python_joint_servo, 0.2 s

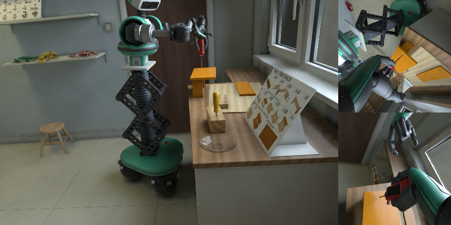R joints 89 8 -82 99 64 -68 36, 401 189 1041, 2 -1 -100, 54 84 0, 34, tips 2 20 123, 22 67 125, 5 73 125, -13 77 122, -27 68 109. L joints 53 82 -40 92 -49 90 0, 458 346 1090, 61 -65 -44, 76 35 54, 88, tips 15 5 124, 24 -98 125, 6 -98 125, -10 -40 66, -21 -39 60. Torso joints 294. Base. Camera 504 -1766 1291, -18 92 -36, 98 16 -9
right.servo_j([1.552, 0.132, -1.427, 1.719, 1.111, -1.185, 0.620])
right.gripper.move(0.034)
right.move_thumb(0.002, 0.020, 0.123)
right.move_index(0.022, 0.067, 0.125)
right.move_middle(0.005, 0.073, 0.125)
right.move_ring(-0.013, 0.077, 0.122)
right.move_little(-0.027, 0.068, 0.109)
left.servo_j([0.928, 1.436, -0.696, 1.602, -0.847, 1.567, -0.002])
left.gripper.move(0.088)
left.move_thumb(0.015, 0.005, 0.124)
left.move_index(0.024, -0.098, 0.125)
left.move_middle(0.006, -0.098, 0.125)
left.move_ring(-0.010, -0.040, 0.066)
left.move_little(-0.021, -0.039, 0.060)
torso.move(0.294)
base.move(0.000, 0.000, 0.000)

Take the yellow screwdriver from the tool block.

right.servo_j([1.586, 0.124, -1.384, 1.714, 1.147, -1.226, 0.619])
right.gripper.move(0.019)
right.move_thumb(0.018, 0.070, 0.101)
right.move_index(0.021, 0.043, 0.115)
right.move_middle(0.004, 0.057, 0.120)
right.move_ring(-0.012, 0.071, 0.121)
right.move_little(-0.027, 0.069, 0.109)
left.servo_j([0.926, 1.441, -0.696, 1.607, -0.844, 1.564, -0.003])
left.move_thumb(0.015, 0.005, 0.125)
left.move_index(0.023, -0.098, 0.125)
left.move_middle(0.006, -0.099, 0.125)
